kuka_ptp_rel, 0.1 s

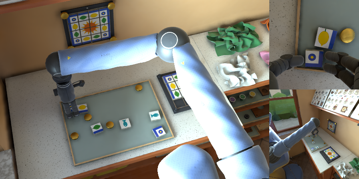R joints 109 -5 -115 77 -68 24 -10, 792 227 23, 0 0 -100, -100 -6 0, 45, tips 0 -34 159, 15 33 160, -15 33 160. Torso joints 551. Base. Camera -117 233 1358, 55 -19 -81, -31 -95 1

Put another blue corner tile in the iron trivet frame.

PTP_REL {A1 -0.13, A2 0.05, A3 0.00, A4 0.17, A5 0.07, A6 -0.20, A7 0.12}
